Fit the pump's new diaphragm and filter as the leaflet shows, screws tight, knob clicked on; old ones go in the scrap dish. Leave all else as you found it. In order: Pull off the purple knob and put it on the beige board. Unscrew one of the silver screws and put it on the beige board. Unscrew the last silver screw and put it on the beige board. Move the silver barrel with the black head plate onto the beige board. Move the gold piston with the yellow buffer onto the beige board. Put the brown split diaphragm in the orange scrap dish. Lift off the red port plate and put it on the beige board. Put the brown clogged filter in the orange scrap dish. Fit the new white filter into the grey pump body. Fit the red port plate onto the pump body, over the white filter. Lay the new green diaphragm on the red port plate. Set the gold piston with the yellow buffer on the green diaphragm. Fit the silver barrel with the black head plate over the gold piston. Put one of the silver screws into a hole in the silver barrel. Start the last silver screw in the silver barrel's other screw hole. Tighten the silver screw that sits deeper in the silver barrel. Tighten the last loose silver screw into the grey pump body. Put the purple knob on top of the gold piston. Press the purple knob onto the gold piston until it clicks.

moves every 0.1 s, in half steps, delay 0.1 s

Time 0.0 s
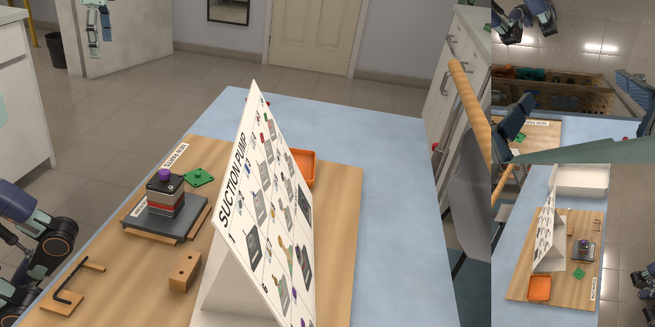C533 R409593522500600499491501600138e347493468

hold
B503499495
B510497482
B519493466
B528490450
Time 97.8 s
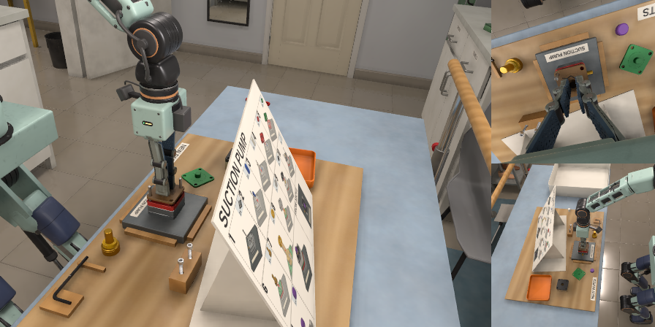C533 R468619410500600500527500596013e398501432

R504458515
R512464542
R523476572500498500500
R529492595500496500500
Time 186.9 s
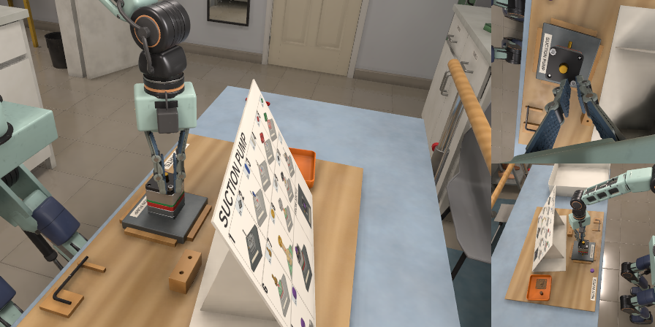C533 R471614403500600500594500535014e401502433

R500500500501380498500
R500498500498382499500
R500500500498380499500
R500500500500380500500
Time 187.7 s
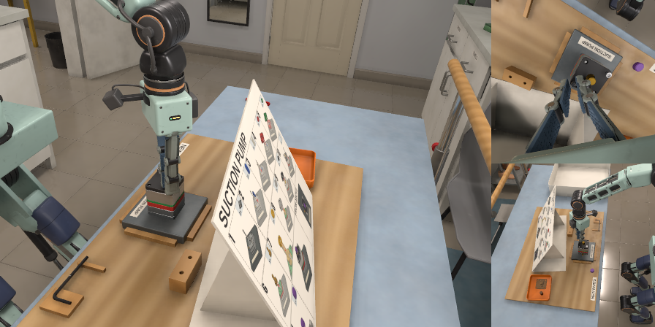C533 R471614403500600500445500583014e398502426

R500500500498380499500
R499500502499380497500
R500500500500382500500
R500500500500382500500
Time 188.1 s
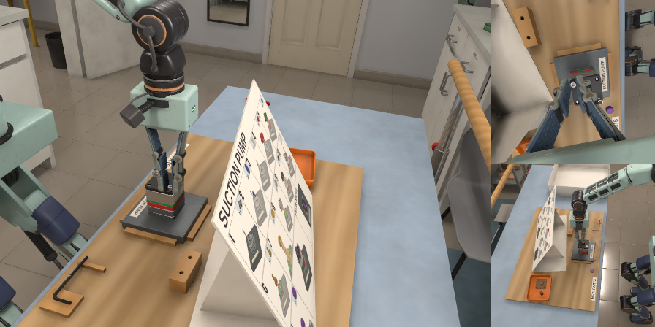C533 R471614403500600500400500508014e396502421

R502500501500380500500
R498500499499388497500
R500500500499430497500
R500500500500476500500
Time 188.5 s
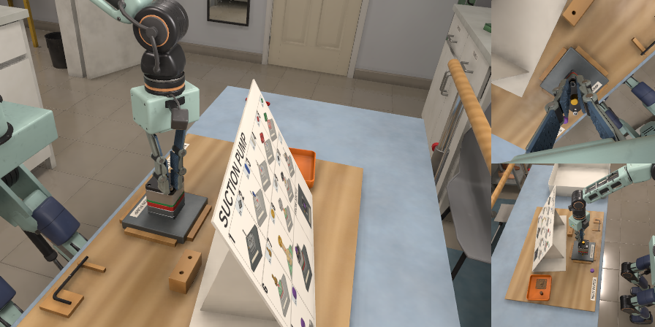C533 R471614403500600500430500429014e395503417

hold
hold
R500500500500518500486
R500500500500540500500
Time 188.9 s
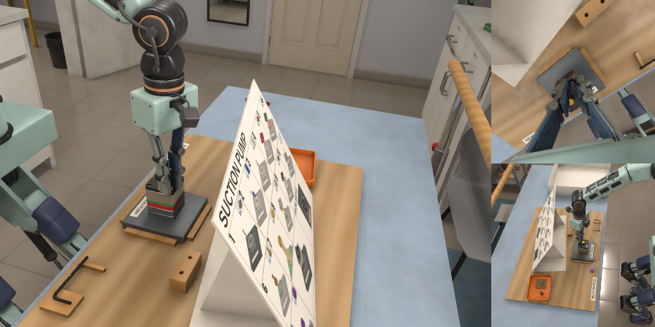C533 R471614403500600500438500422014e395503416

R500500500500574500500
R498500499502604501500
R498500499502616501500
R498500499501620503500
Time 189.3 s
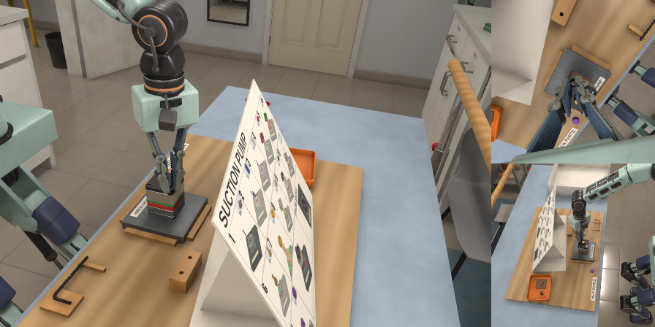C533 R472614403500600500407500463008e396502419

R498500499501620503500
R500500500501620503500
R501500498499620502500
R501500498499620502500
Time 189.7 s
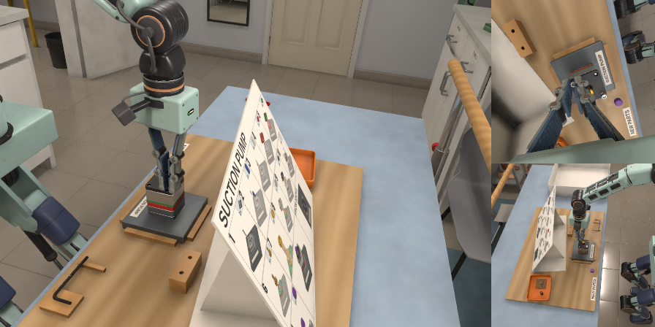C533 R471614403500600500413500550008e397502423

R501500498500618500500
R501500498500618500500
R501500498502620501500
R502500497502620501500
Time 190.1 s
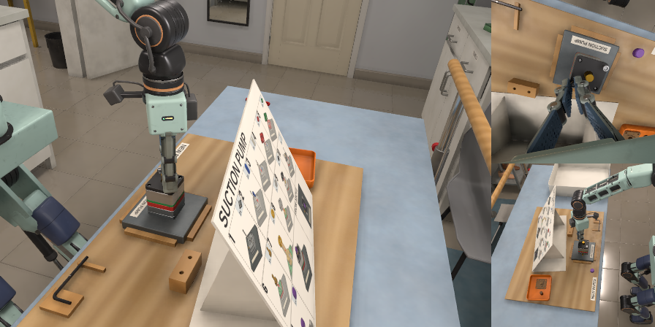C533 R471614403500600500485500599008e398501428

R502500497499620502500
R502500497499618502500
R501500496500618500500
R501500496500620500500
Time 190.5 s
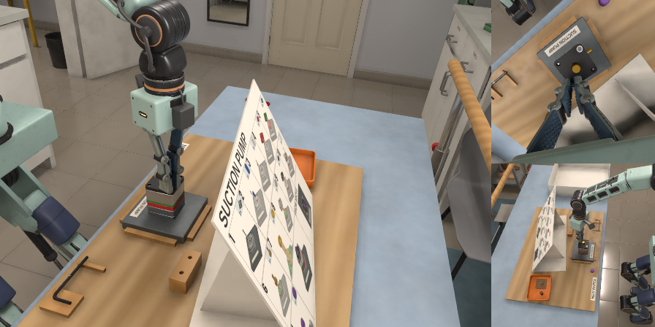C533 R471614403500600500568500573008e400502431

R501500496499620502500
R501500496499618502500
R501500496500620500500
R499500494500620500500
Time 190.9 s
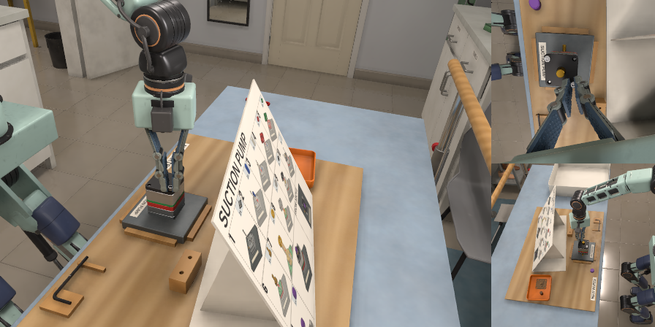C533 R471614403500600500600500492008e401502435

R499500494499620502500
R499500494499620502500
R499500494499620502500
R499500494499610502500
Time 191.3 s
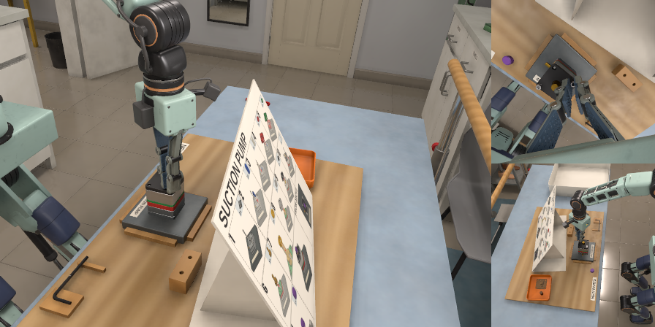C533 R472614403501600500556500417008e403502440

R499500494499570502500
hold
R499500494500504500500
hold
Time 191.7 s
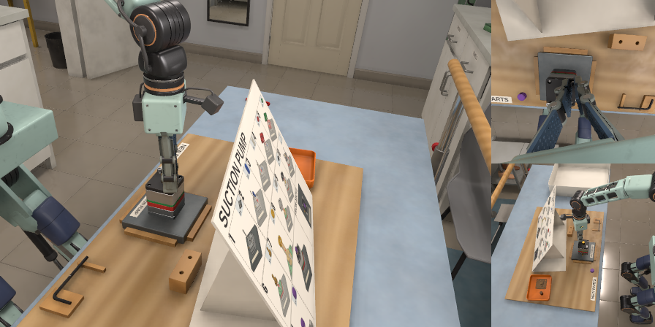C533 R472614403500600500506500400008e404503443

hold
R498500496499480502510
R498502496497458501506
R498502496498424499500
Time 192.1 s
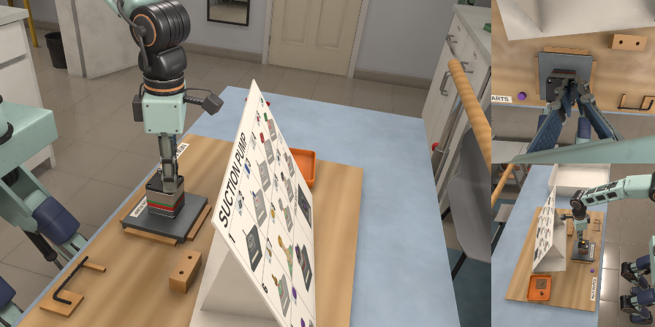C533 R472614403500600500510500401008e404503442

R500502500500396500500
R500500500500384500500
R502498501498382499500
R500500500498380499500
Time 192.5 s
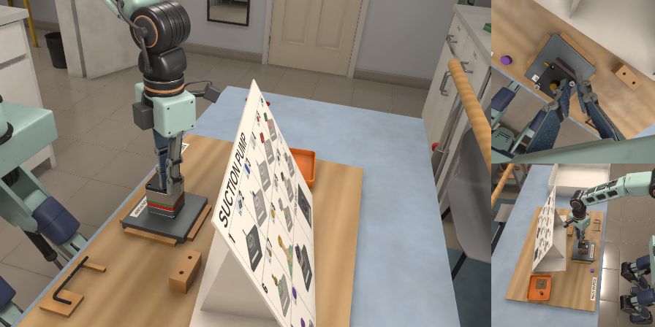C533 R471614403500600500572500430014e403502438

R500500500500380500500
R500500500500380500500
R500500500501380498500
R499500502500382500500
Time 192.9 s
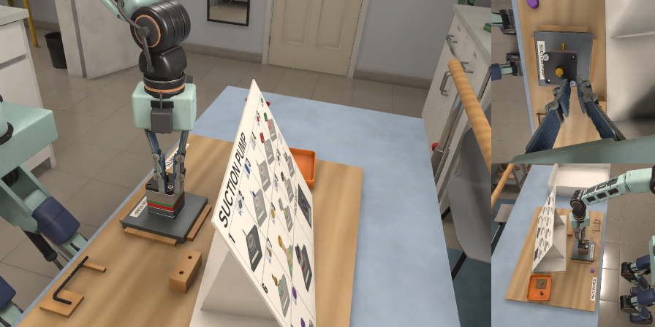C533 R472614403500600500599500514014e401502434

R500500500498382499500
R500500500498380499500
R500500500500380500500
R500500500500380500500
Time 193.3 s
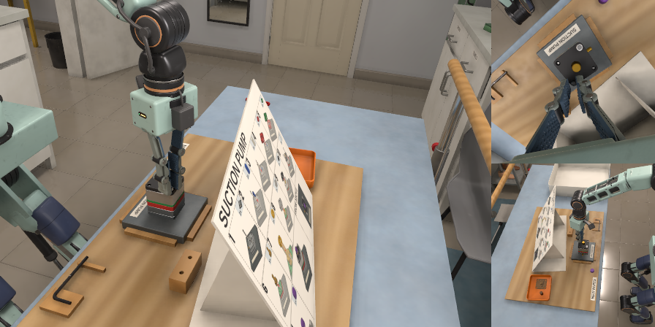C533 R471614403500600500552500586014e400501430

R500500500500380500500
R500500500501380498500
R500500500501382498500
R500500500498382499500
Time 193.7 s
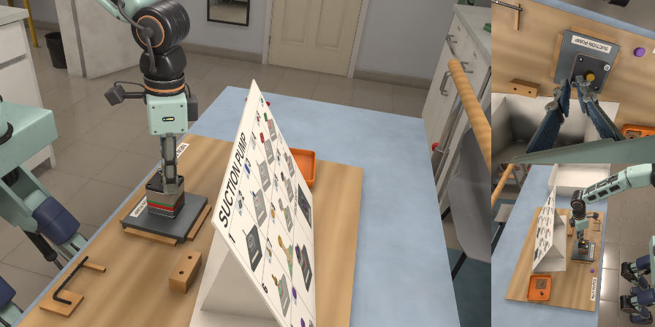C533 R472614403500600500464500593014e398502426

R500500500498382499500
R499500502500382500500
R500500500500380500500
R500500500498380499500
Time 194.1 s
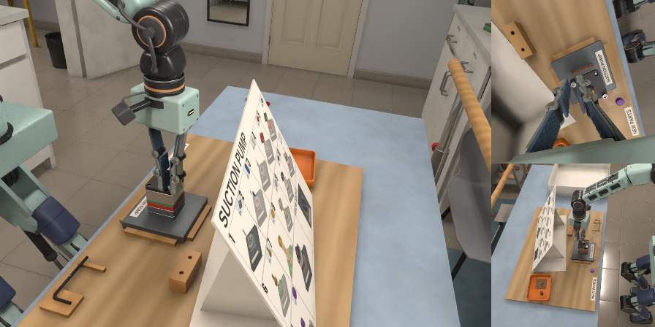C533 R471614403500600500405500532014e397502422

R500500500499382497500
R500500500501380498500
R500500500500388500500
R500500500500430500500
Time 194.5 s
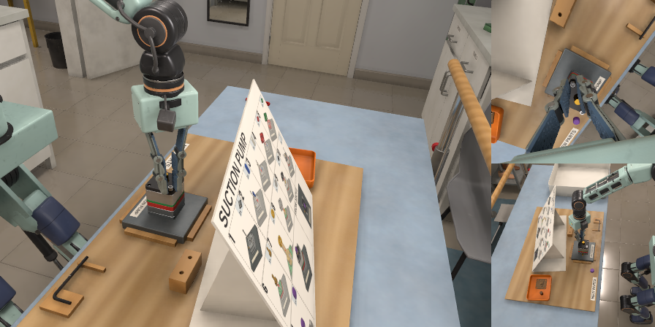C533 R471614403500600500416500445014e396503418

hold
hold
R500500500500500500500
hold
R500500500500502500486
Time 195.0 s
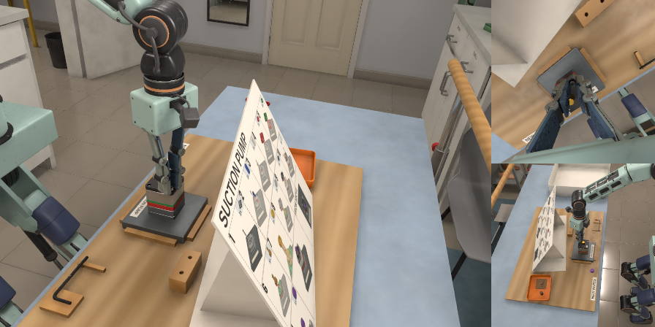C533 R471614403500600500437500422014e395503416

R500500500500514500500
R500500500500532500500
R498500499500566500500
R498500499500596500500
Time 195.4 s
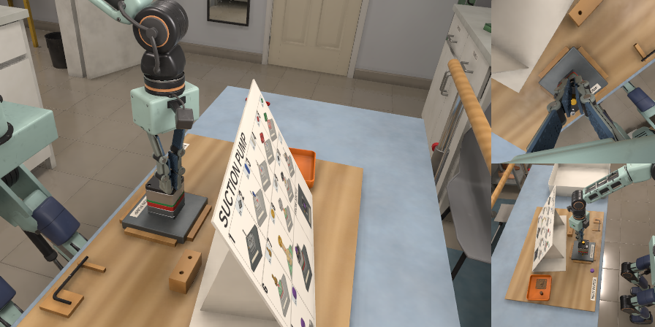C533 R472614403500600500425500434008e395503417

R498500499499608502500
R499500497501612503500
R499500497501612503500
R499500497499612502500
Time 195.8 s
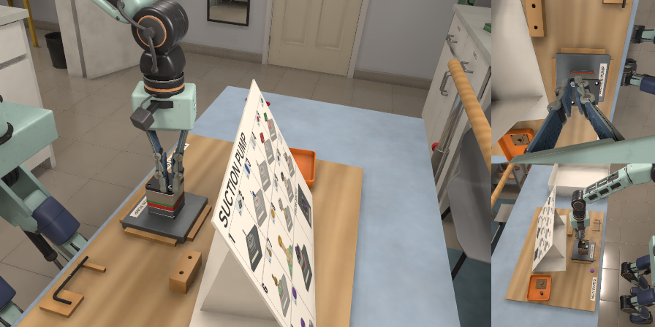C533 R472614403500600500400500509008e396502421

R499500497499610502500
R499500497500610500500
R499500497500612500500
R501500498501610503500
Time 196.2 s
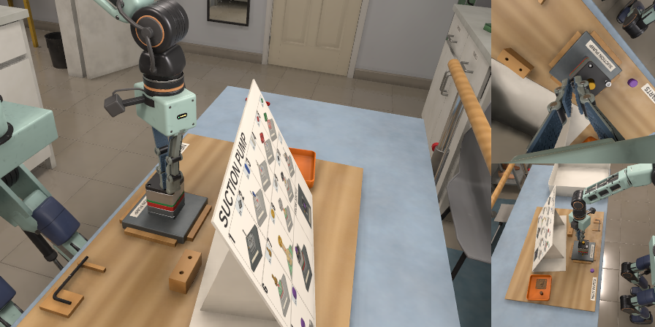C533 R471614403500600500440500580008e398502425

R501500498501610503500
R499500497500612500500
R499500497500612500500
R501500496500610500500
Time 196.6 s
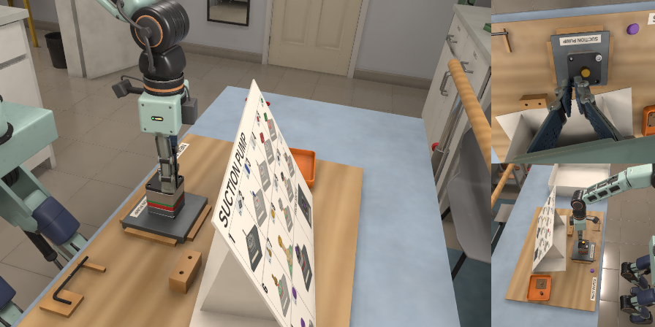C533 R471614403500600501529499596008e399501429

R501500496499610502500
R501500496499610502500
R501500496502610501500
R501500496500612500500
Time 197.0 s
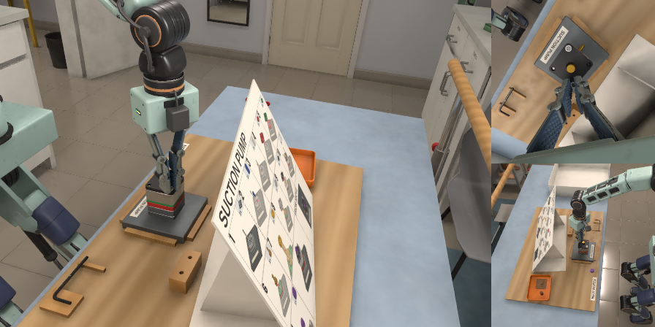C533 R471614403500600500585500552008e400501432

R501500496499612502500
R501500496499604502500
R501500496500564500500
R501500496500524500500
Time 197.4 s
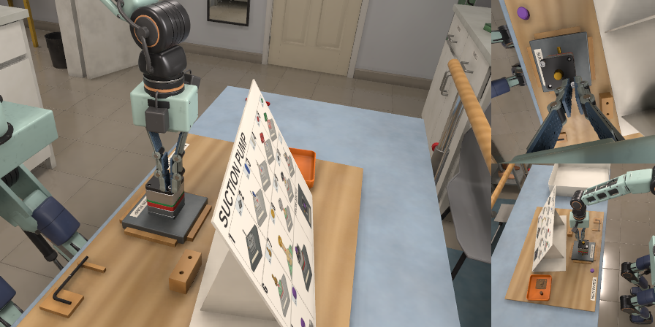C533 R471614403500600501598500478008e402502436

hold
hold
R501500496497546501500
R501500496499584502500
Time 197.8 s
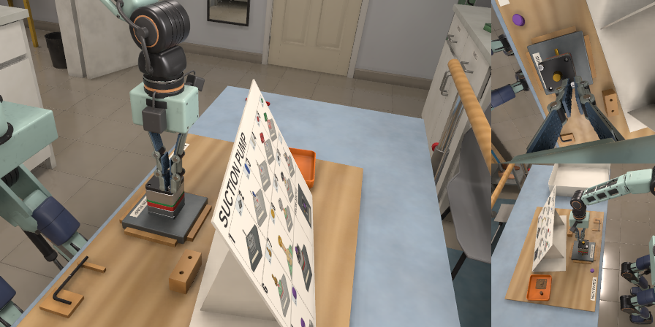C533 R471614403500600501595500469008e402502436

R501500496500562500500
R501500496500524500500
hold
hold
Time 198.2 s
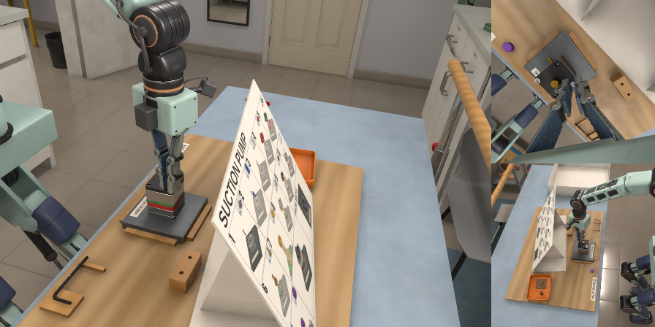C533 R471614403500600501578500437008e403502438

R501500496497546501500
R501500496499586502500
R501500496500564500500
R502500497498522499500
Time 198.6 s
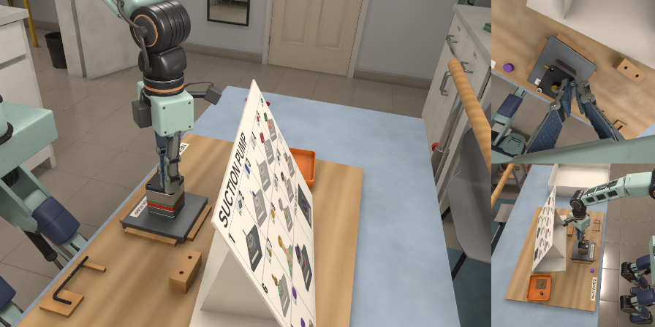C533 R471614403500600501549501413009e403502440

R502500497498504499500
hold
R502500497498500499510
R502500497498500499505
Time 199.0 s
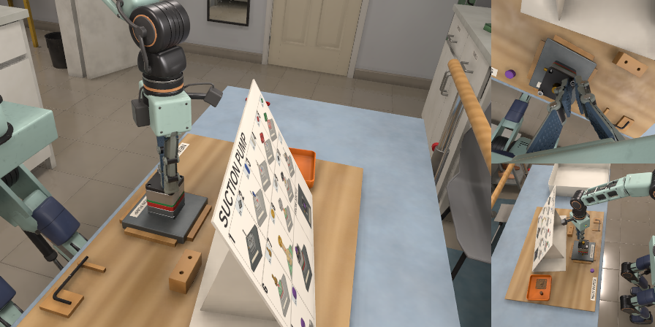C533 R471614403500600500545500411009e403502440

hold
R502502501500498500500
R502498501
R500478500500498500500
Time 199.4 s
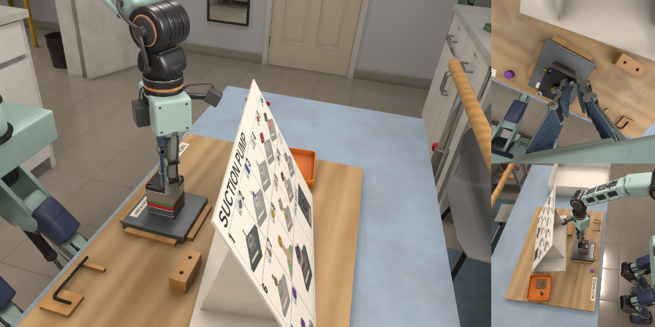C533 R471614403500600500545500411014e403502440

R500462500500490500500
R498468503500458500500
R497484508500422500500
R496494509500402500500
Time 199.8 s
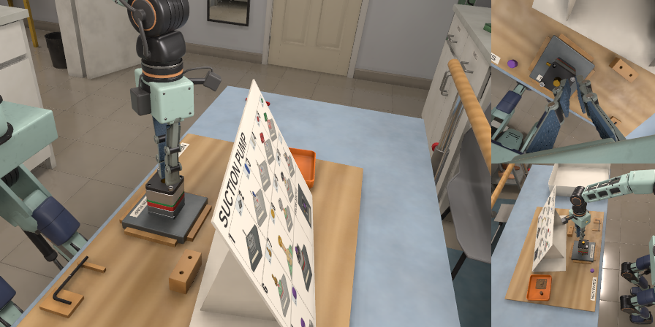C533 R471608403500600500563500423014e401501440

R493498510500396500500
R494500508498398499500
R496500509498398499500
R495500511500398500500
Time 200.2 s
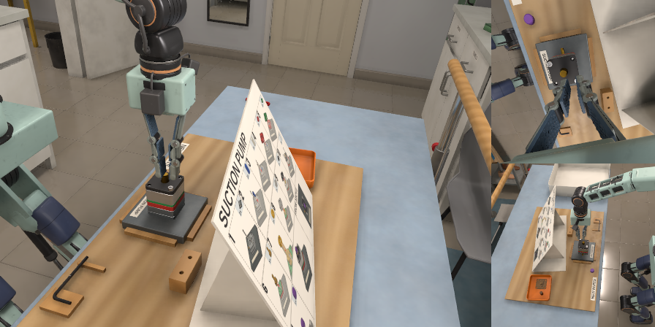C533 R470607405500600500599500489014e397500437

R494500508500396500500
R494500508500396500500
R496500509500398500500
R496500509500398500500
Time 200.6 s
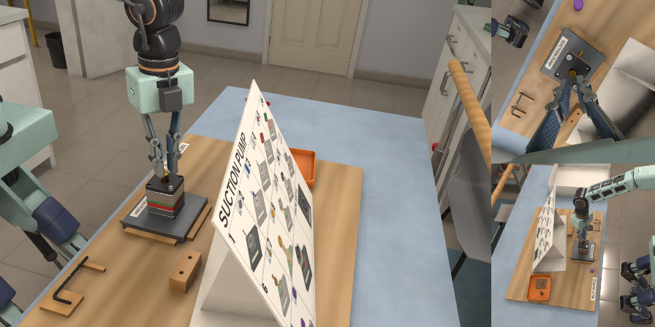C533 R469607407500600500578500563014e395499435

R493500510500396500500
R493500510500396500500
R496500509501396498500
R496498509501396498500
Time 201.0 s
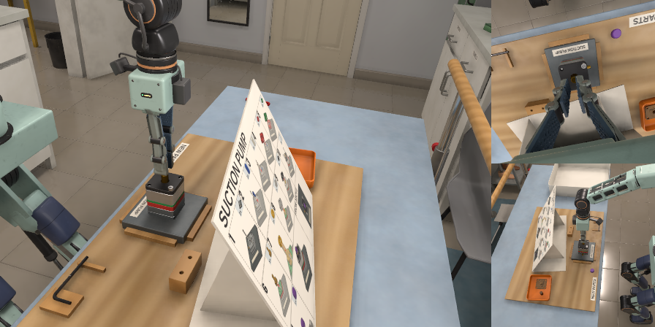C533 R468607409500600500512500599014e393498434

R494498508498396499500
R493500510498396499500
R495500511500396500500
R496500509500396500500
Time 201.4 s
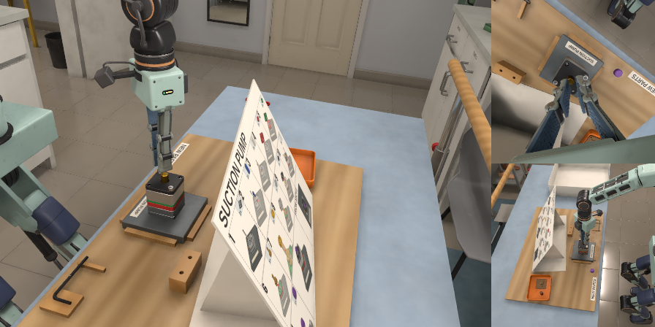C533 R467607411500600500438500578014e391498432

R496500509500396500500
R494500508500398500500
R494500508498396499500
R494500508498396499500
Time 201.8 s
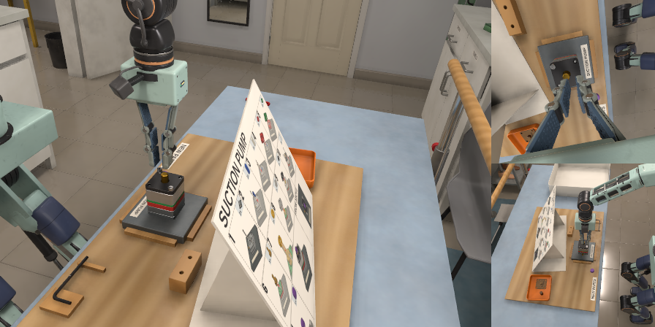C533 R466607413500600500401500512014e390497431

R493500510500398500500
R496500509500398500500
R496500509501404498500
R495498507501424498500
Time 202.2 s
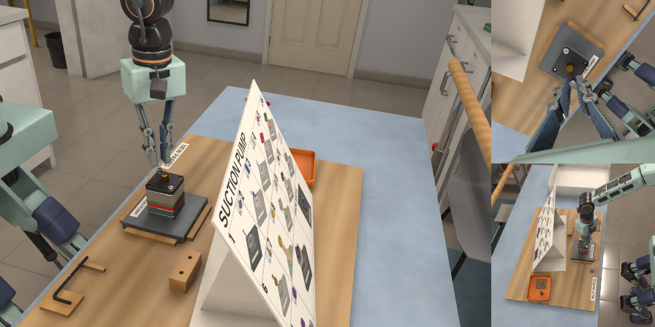C533 R465607415500600500420500439014e388497430

R498500503500446500500
R499500502500472500500
R500500500500492500500
hold
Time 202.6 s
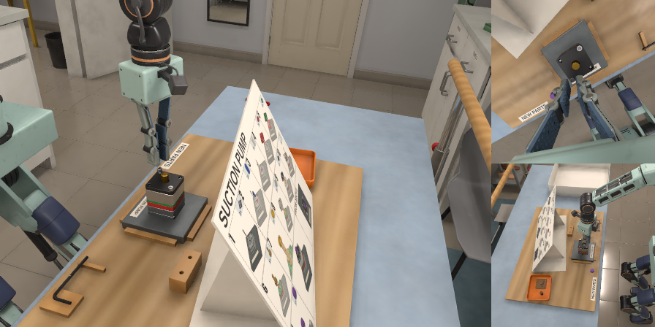C533 R464607416500600500445500416014e387497429

hold
R501516503
R499530504
R501532503
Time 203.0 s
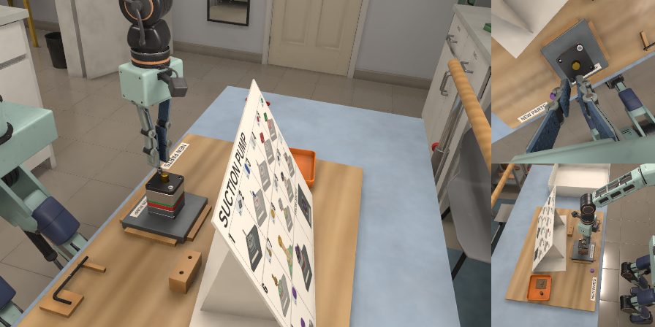C533 R464609416500600500445500416014e388497429

R502524501e512504504
R500514500
hold
hold
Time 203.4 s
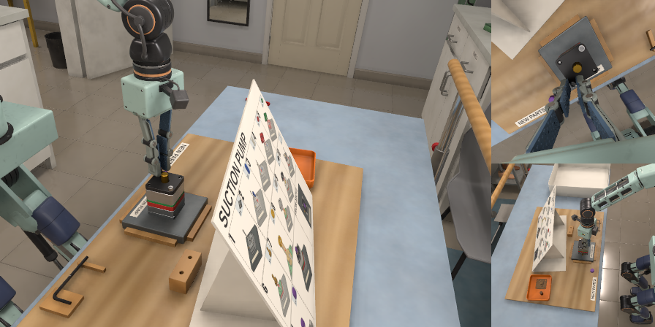C533 R464614417500600500445500416014e390498429

hold
R500500500500500500486
hold
hold
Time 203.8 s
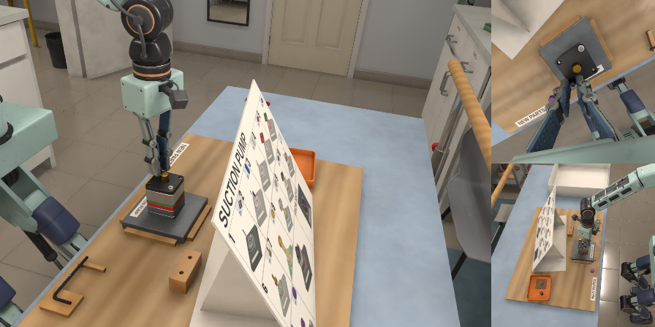C533 R464614417500600500445500416010e390498429

R500500500
hold
hold
R500500500500504500500
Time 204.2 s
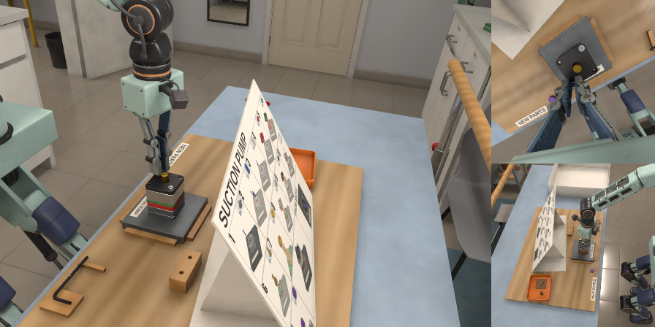C533 R464614417500600500445500416008e390498429

R500500500500518500500
R500500500500538500500
R500500500500572500500
R500500500500602500500
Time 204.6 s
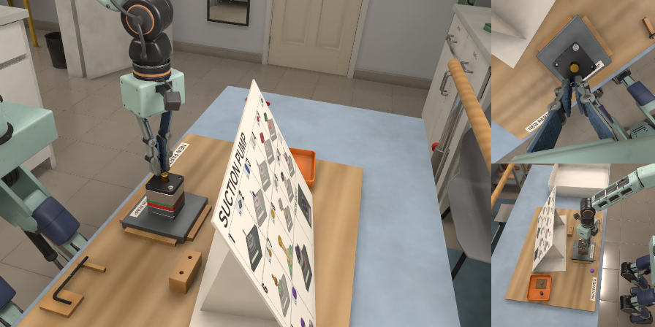C533 R464614417500600500428500430008e390498429

R500500500501616503500
R500500500501620503500
R500500500502620501500
R500500500500618500500
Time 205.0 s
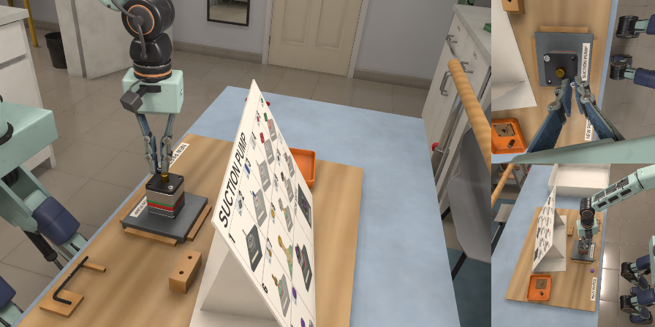C533 R464614417500600500400500509008e391498432

R500500500499620502500
R500500500501620503500
R500500500502620501500
R500500500502620501500
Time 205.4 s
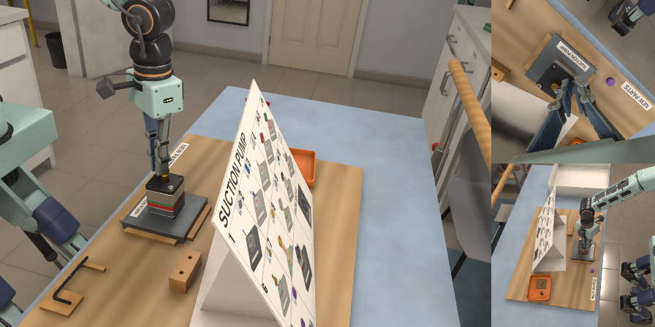C533 R464614417500600500445500584008e392498434

R500500500500620500500
R500500500500618500500
R500500500502620501500
R500500500502620501500
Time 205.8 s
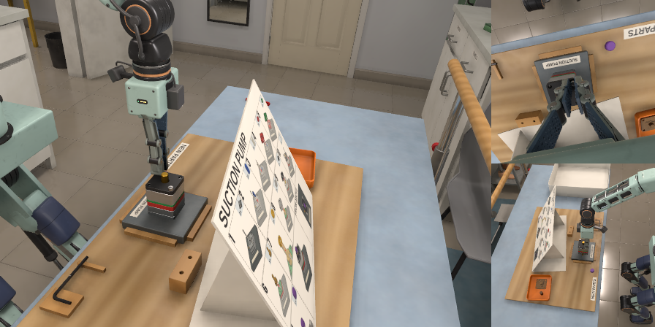C533 R464614417500600500531500595008e392498437

R500500500502620501500
R500498500500620500500
R500498500500620500500
R500498500502620501500
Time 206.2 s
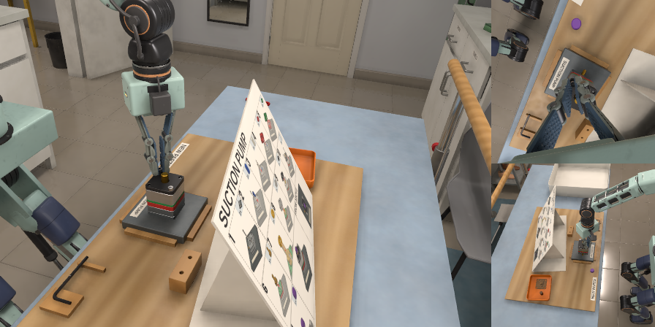C533 R464614417500600500594500534008e393498439

R500498500502618501500
R500498500500620500500
R500498500500620500500
R500498500502618501500
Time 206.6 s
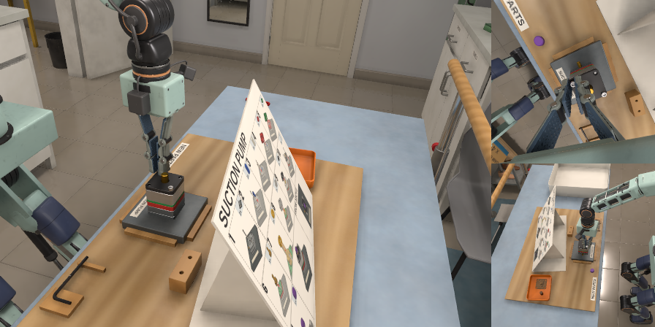C533 R464614417501600500579500438008e393498443

R501498498501618503500
R501498498501612503500
R501498498500570500500
R500498500498526499500
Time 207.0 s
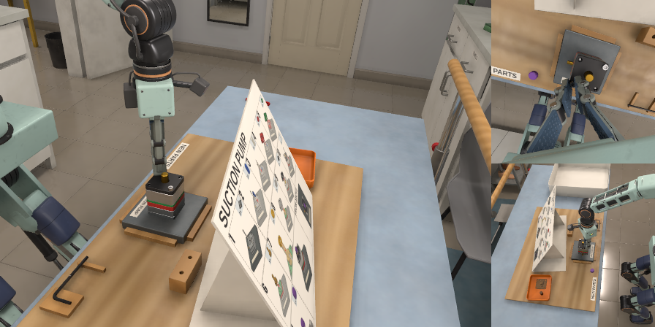C533 R464614417500600500520500402008e395498445

hold
hold
hold
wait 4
R500498500500482500510
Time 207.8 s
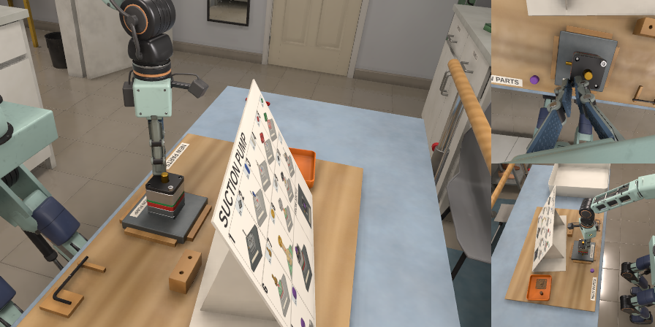C533 R464614417500600500515500401008e394498445

R500498500500460500505
R498500499500426500500
R500500500500398500500
R500500500500386500500
